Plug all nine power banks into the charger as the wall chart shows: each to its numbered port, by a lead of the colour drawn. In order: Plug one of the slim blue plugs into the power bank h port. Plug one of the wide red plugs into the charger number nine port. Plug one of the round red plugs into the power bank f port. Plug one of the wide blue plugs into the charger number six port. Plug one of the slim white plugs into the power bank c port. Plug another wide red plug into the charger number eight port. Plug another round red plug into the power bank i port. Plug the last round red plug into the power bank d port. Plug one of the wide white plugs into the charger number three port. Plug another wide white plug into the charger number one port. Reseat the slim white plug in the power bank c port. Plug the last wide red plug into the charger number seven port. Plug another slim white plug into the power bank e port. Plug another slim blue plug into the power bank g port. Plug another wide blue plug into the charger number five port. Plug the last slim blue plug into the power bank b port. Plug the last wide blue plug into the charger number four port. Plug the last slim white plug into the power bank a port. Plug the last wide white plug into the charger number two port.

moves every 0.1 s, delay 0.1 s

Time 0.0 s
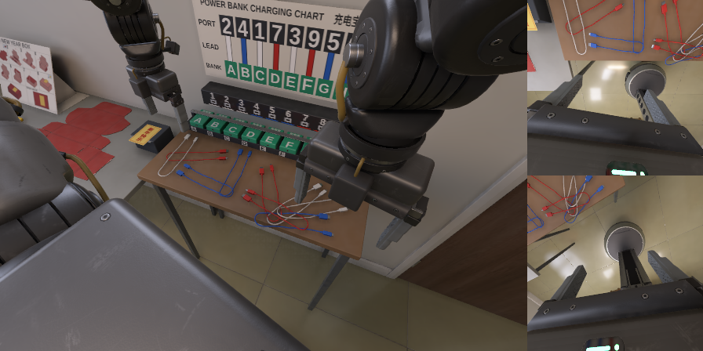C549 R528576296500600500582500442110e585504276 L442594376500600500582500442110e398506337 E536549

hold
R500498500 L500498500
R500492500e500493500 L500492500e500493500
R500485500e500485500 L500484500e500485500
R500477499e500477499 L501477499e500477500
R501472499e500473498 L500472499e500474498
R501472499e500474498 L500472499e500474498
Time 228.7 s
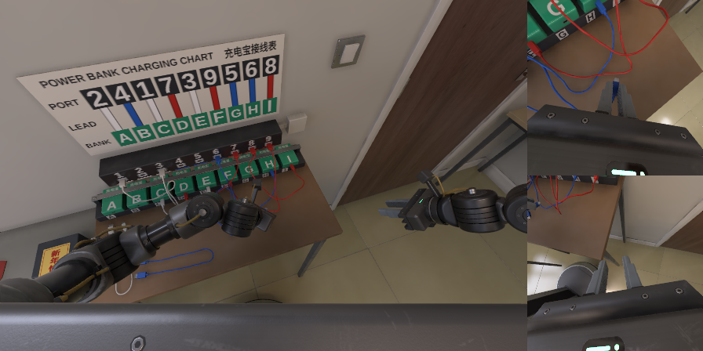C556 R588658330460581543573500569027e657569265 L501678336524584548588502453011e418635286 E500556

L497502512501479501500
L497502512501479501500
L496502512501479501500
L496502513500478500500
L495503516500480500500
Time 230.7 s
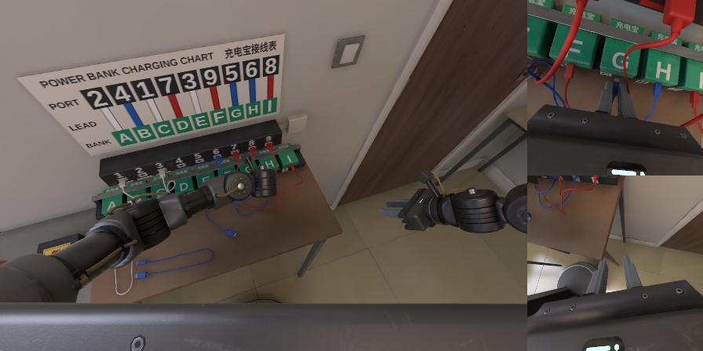C556 R588659330460581543573500569027e657569266 L491686370482581556595500531011e435625303 E500556

L498500505498500499500
L498500505
L499499505
L498499506
L498499507
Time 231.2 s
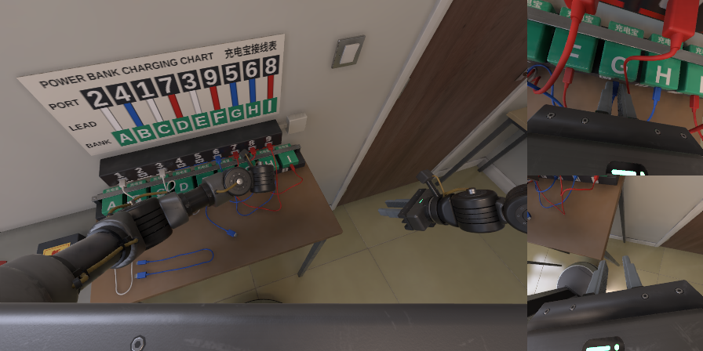C556 R588659330460581543573500569027e657569266 L491686373483583553595500531011e436625303 E500556

L497499508
L496499509
L496499510
hold
hold
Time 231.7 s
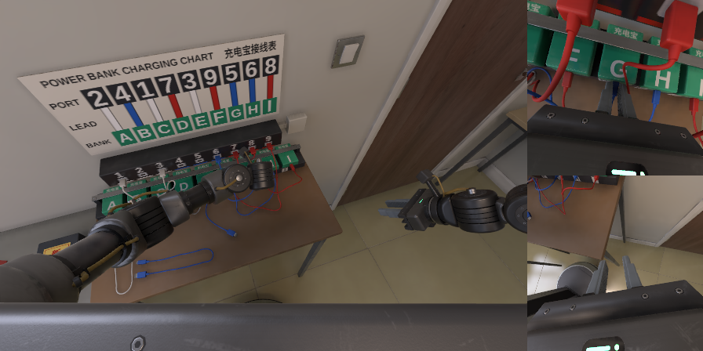C556 R588658330460581543573500569027e657569266 L490686374483583553595500531011e436625304 E500556

L499500502
L500500498
L500499497
hold
hold
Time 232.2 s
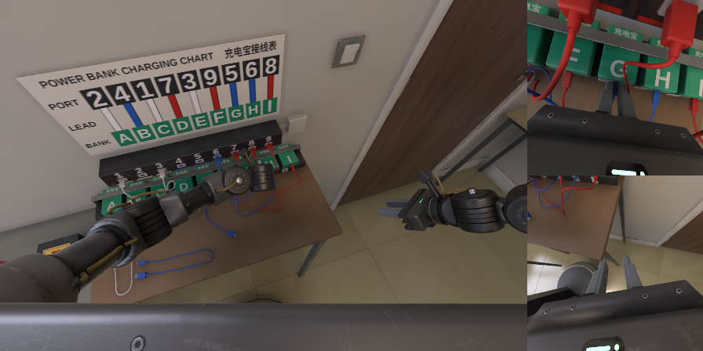C556 R588659330460581542573500569027e657569265 L490686373483582554595499531011e436625303 E500556

hold
L500499497500500501516
hold
hold
hold
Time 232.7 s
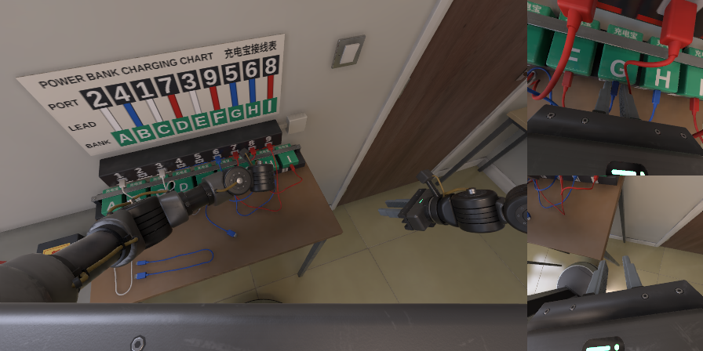C556 R588659330460581543573500569027e657569265 L490686373482582554595500531027e436625303 E500556

L500500500
hold
L501498498500502500500
L502493491501505500500
L503488483502509500500
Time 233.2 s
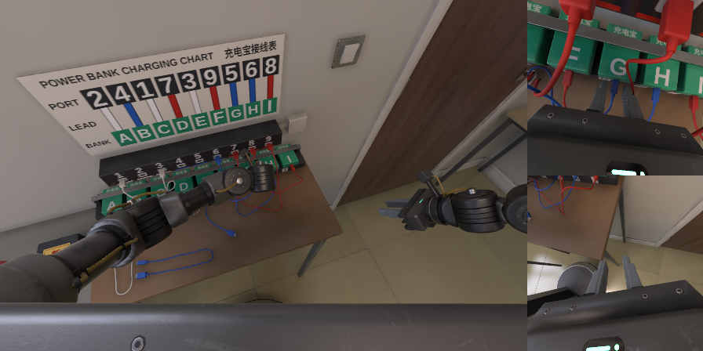C556 R588659330460581543573500569027e657569265 L491685371484582555596500529027e434626302 E500556

L505484476504512499500
L505484472504515499500
L504487469503517498500
L503490467501518497500
L502492464500519496500e465500490
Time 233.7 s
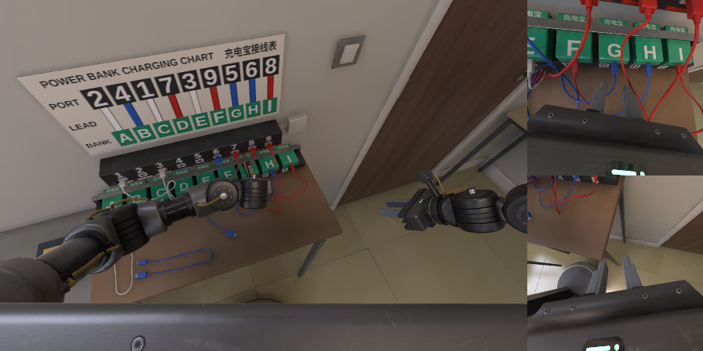C556 R588659330460581543573500569027e657569265 L493678358500579561600497504027e420627299 E500556

L502492464500520495500
L501493464500521495500
L501494464499520495500
L501495464499520496500
L500495466498521496500
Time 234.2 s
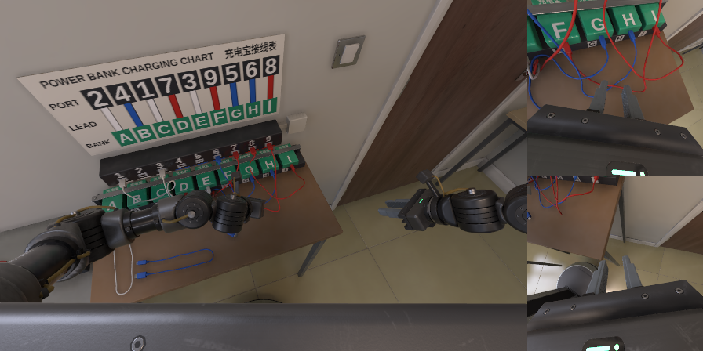C556 R588659330460581543573500569027e657569265 L494674342524578557596489474027e407625296 E500556

L499496471498521497500e473490496
L496498477499521498500e475487500
L493500484499520499500
L490502489500521500500
L490502492500521501500
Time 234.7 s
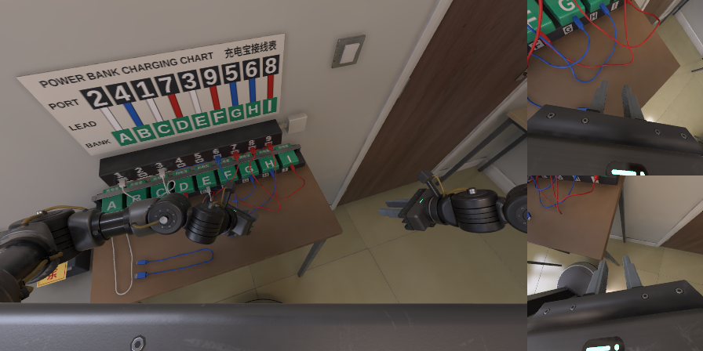C556 R588658330460581543573500569027e657569265 L492673330545578544581486443027e394620294 E500556

L489504493500521502500
L489503494500521502500
L489503494501521501500
L489503495501521501500
L489503494501521501500
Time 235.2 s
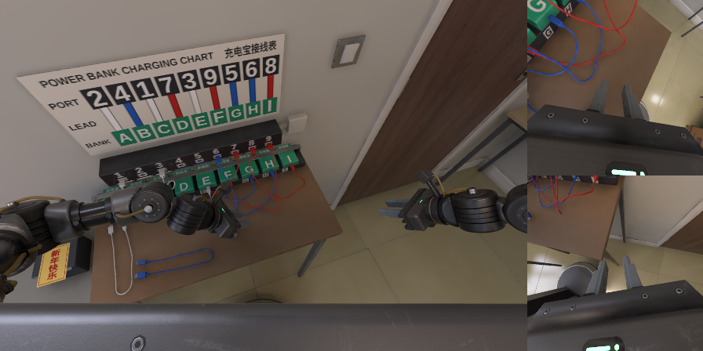C556 R588658330460581543573500569027e657569265 L486674326556579525553489416027e385612295 E500556

L489503494501521502500
L490503494501520501500e495485509
L490503494501520501500
L489503495501521501500
L490504494501521501500
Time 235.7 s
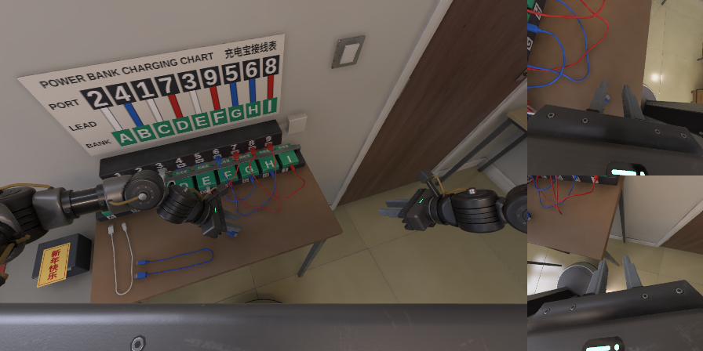C556 R588659330460581543573500569027e657569265 L482676324560580508524491403027e383607298 E500556

L490505495502521501500
L490508497502520500500
L490513500503520500500
L490520504504520499500
L491522505504518499500
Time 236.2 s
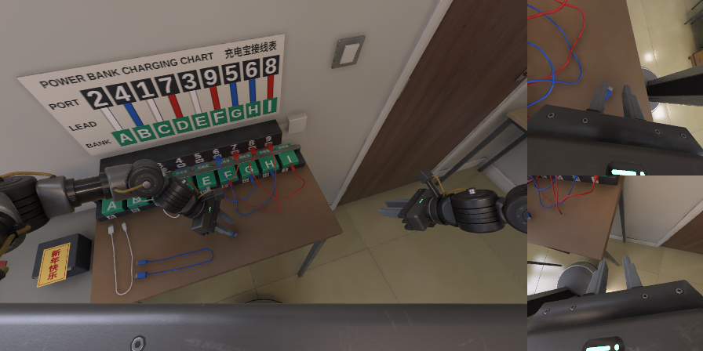C556 R588659330460581543573500569027e657569266 L477680322559580490490495401027e384603302 E500556

L492520506504515499500
L494514504503509499500
L497507502501504500500
L499502500500501500500
hold
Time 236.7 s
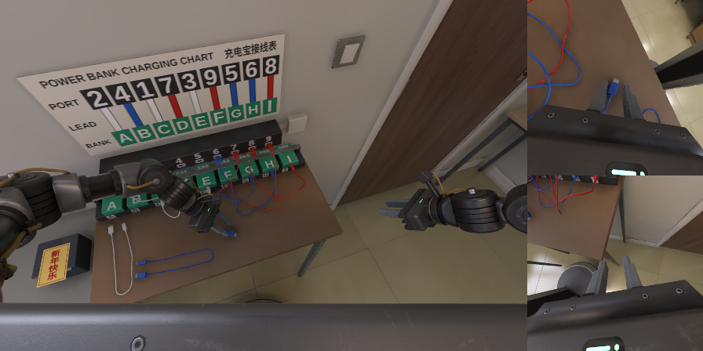C556 R588659330460581543573500569027e657569265 L474687324558580483472500404027e388604305 E500556

hold
L500505499500501500500
L501510498500503500500
L501514498500503500500
L501515499500503500500
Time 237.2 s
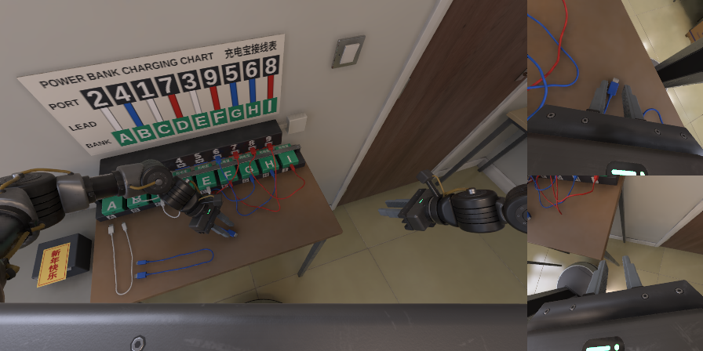C556 R588659330460581543573500569027e657569266 L474690324557580481469500405027e389604305 E500556

L500513499
L500510500
L500506500
hold
hold
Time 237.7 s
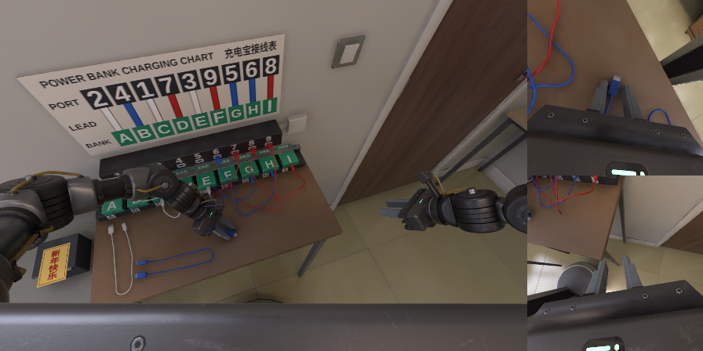C556 R588659330460581543573500569027e657569265 L474695324557580480468500405027e392607306 E500556

L500499500500500500473
hold
hold
hold
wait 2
L500492499500496500500
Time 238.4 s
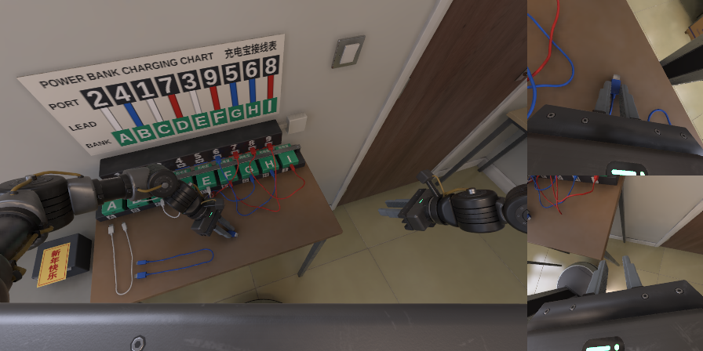C556 R588659330460581543573500569027e657569265 L474695324557580480468500405016e392607306 E500556

L500484499501491500500
L499475499501486500500
L498471500500483499500
L496471502500481498500e474492485
L495477505499480498500
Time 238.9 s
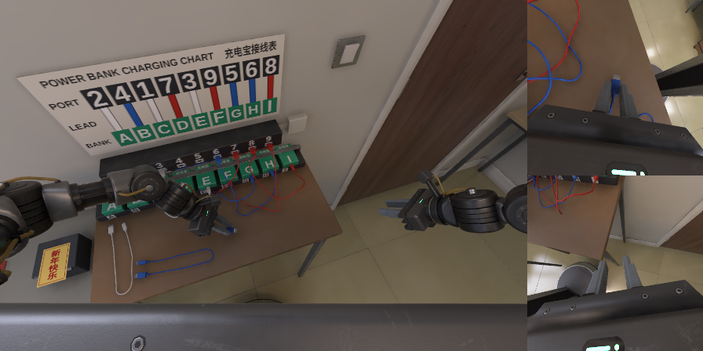C556 R588659330460581543573500569027e657569266 L474685324560580492487500401016e385605301 E500556

L494482507499480499500
L494484509498479499500
L493485510498479498500
L493485510499479498500
L493485510499479498500
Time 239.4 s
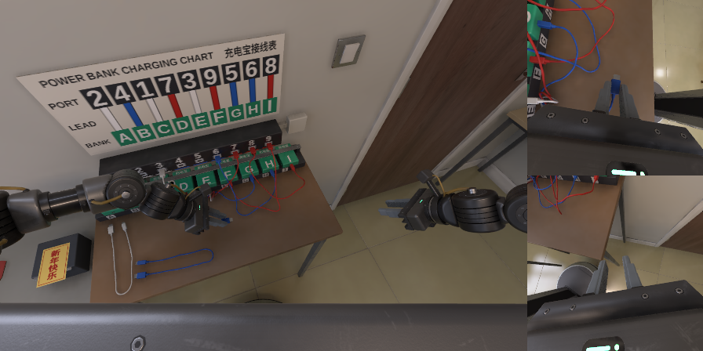C556 R588658330460581543573500569027e657569265 L471676328561578512522498402016e375603294 E500556

L494485510499478498500
L493486510499479498500
L493485511499479498500
L493486510499479498500
L494487510500479498500
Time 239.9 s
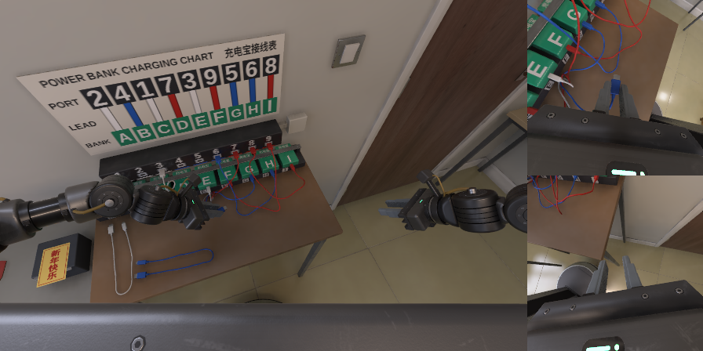C556 R588658330460581543573500569027e657569265 L467668333555577534558494419016e370603288 E500556

L493488511500479498500
L493489512501479498500e500501497
L492490513501478498500
L491492513501479499500
L491493513501479499500
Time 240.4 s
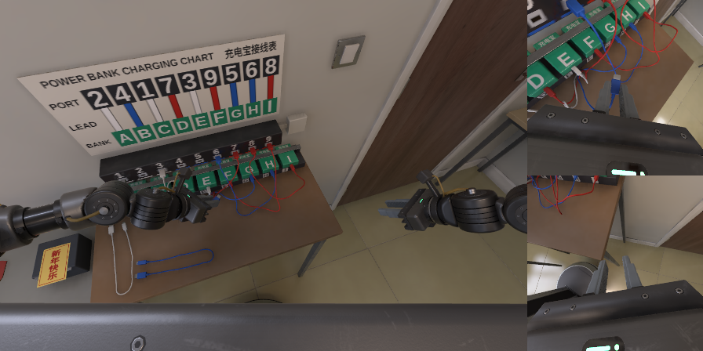C556 R588659330460581543573500569027e657569266 L464664338543575550581493441016e370604286 E500556

L492493513502479499500
L492493513502479499500
L491492514502478499500
L491492514502478500500
L492493513502479500500
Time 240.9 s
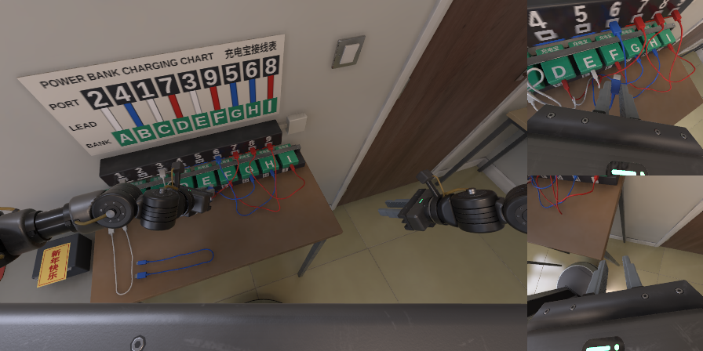C556 R588659330460581543573500569027e657569266 L459660345524573564596492473016e374608286 E500556

L493493514502479500500e523517508
L494492516501480500500e535536497
L494493518500482501500e551557477
L491499516498484502500e556559466
L489502517496485503500e555547473
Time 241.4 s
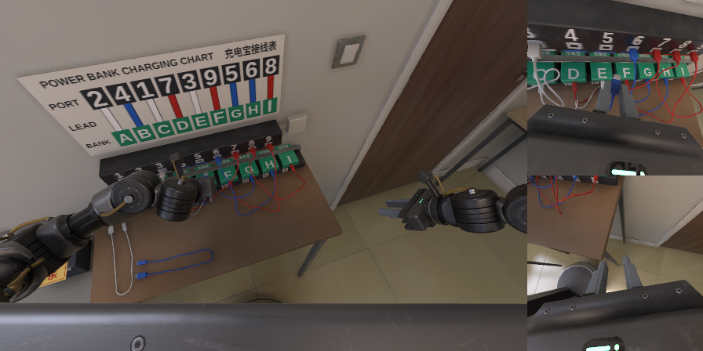C556 R588659330460581543573500569027e657569265 L456657353502572569600492505016e388622285 E500556

L489501522495485504500e554530490
L490504525493485504500
L493504523493488503500
L495503518495491502500
hold
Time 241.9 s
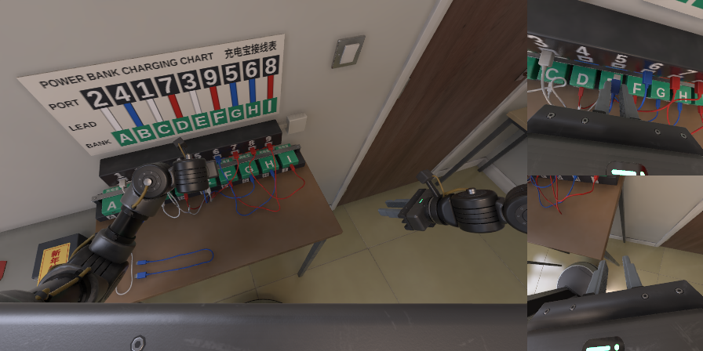C556 R588659330460581543573500569027e657569265 L451659363483578560596499529016e412637279 E500556

hold
hold
hold
L500501501499500500500
L501501501
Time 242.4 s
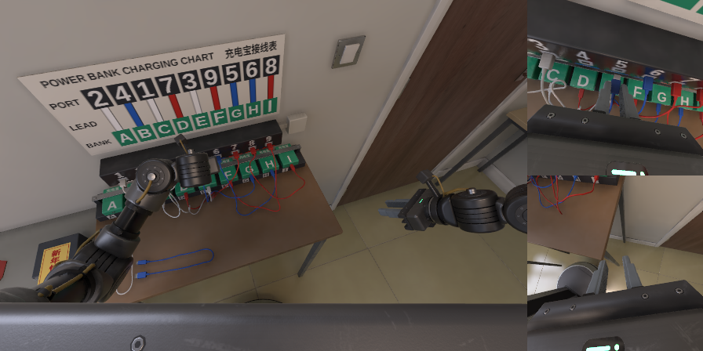C556 R588659330460581543573500569027e657569266 L451659365481579559595500531016e415637282 E500556

L501499501498500499500
L500499501496500498500
L499499501493500498500
L499500501493500498500
L500500501495500499500
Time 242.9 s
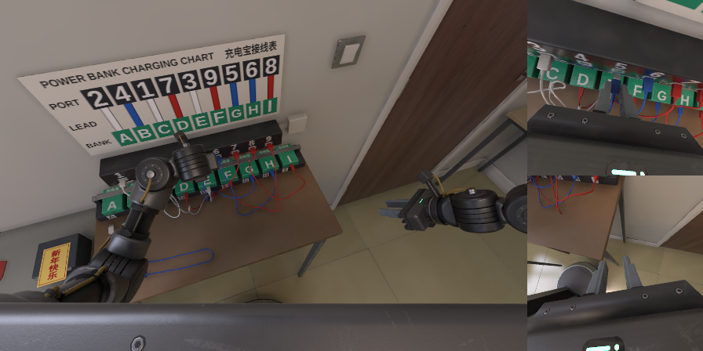C556 R588659330460581543573500569027e657569266 L451658365483583553595500531016e423639280 E500556

L499500502
L498500504
L497500505
L498500505
L498500505
